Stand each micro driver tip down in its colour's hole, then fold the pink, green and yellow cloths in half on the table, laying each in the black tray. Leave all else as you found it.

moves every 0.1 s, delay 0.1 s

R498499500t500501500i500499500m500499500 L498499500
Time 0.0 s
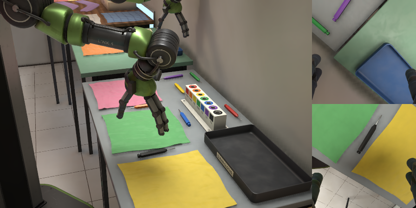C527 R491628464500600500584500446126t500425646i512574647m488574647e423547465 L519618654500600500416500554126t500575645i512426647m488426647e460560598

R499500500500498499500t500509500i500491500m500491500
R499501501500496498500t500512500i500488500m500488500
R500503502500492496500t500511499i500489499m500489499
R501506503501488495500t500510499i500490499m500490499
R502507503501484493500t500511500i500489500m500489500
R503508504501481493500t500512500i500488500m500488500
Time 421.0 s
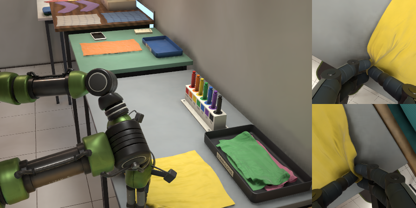C527 R492653408500600500476500403000t500482643i512495644m488495643e407599359 L478653452500600500573500431000t500515644i512502645m488501645e379599470

R503473502m500497499 L504473502
R504472502 L504473502
R505472502 L505473502
R505472502t500507499 L505472502
R505473502 L505473503
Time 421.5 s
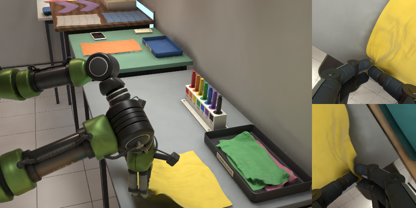C527 R494642409500600500477500403000t500482643i512495644m488495643e410599361 L480642452500600500572500431000t500515644i512502645m488501645e383600470

R505474503t500507498 L505473503
R506473503m500496498 L506473503
R506473504t500507497 L506473503
R506473503 L506473504
R506473504 L507473504
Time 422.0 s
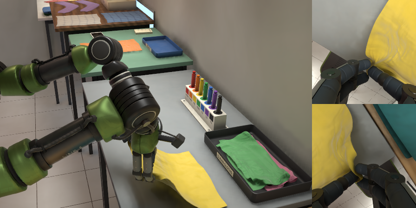C527 R496631410500600500477500403000t500483643i512496645m488495644e416600363 L482631453500600500573500431000t500515644i512502645m488501645e388600469

R506473504t500507498 L506474504
R506473504 L507474504
R506473504 L507474504
R506473504 L507473505
R506473504 L507473505
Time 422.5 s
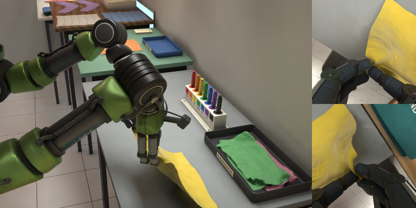C527 R499621412500600500476500403000t500483643i512496645m488495644e422600365 L486621455500600500573500431000t500515644i512502645m488501645e395599469

R506474505 L507474505
R506473505 L507474505
R506474505 L507474505
R506474505 L507474506
R506475505 L506475506
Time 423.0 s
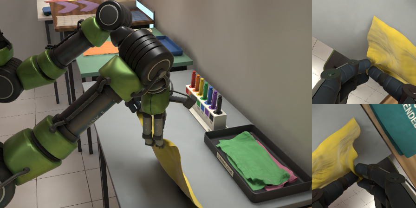C527 R502610414500600500477500403000t500483643i512496645m488495644e430599369 L489610457500600500573500431000t500515644i512502645m488501645e403598469

R505477504 L506477505
R504481504 L505481504
R502485503 L503486503
R501490502 L502491502
hold
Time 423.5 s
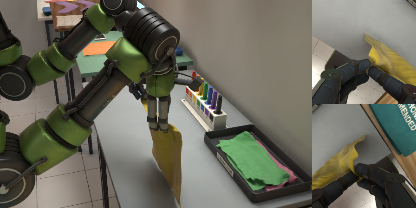C527 R504603415500600500476500403000t500483643i512496645m488495644e436598371 L491603459500600500573500431000t500515644i512502645m488501645e409597470

hold
hold
hold
hold
hold
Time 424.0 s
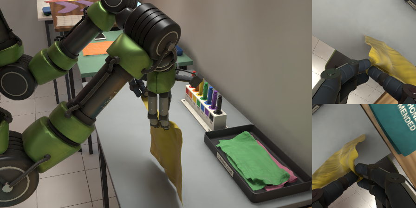C527 R504602415500600500477500403000t500483643i512496645m488495644e436598371 L492602459500600500573500431000t500515644i512502645m488501645e409597470

hold
hold
hold
hold
hold
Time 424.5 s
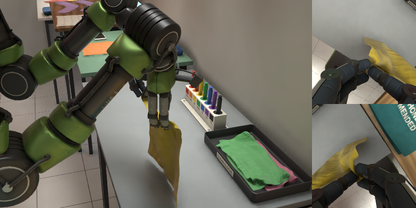C527 R504602415500600500477500403000t500483643i512496645m488495644e436598371 L492602459500600500573500431000t500515644i512502645m488501645e409597470

hold
hold
hold
hold
hold
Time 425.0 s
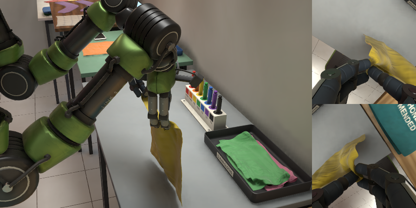C527 R504602415500600500477500403000t500483643i512496645m488495644e436598371 L492602459500600500573500431000t500515644i512502645m488501645e409597470

hold
hold
hold
hold
hold
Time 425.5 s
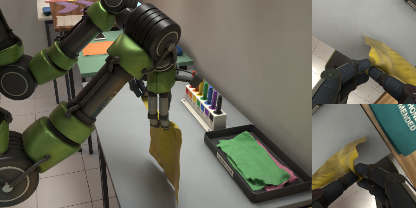C527 R504602415500600500477500403000t500483643i512496645m488495644e436598371 L492602459500600500573500431000t500515644i512502645m488501645e409597470

hold
hold
hold
hold
hold
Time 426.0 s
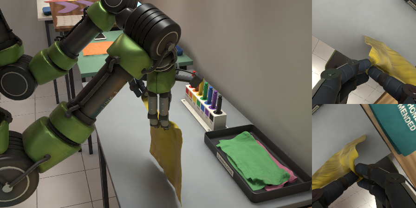C527 R504602415500600500477500403000t500483643i512496645m488495644e436598371 L492602459500600500573500431000t500515644i512502645m488501645e409597470

R500503500 L499502500
R501506500 L501506500
R504511501 L503511501
R506514502500499500500 L506514502
R510517503 L510517504
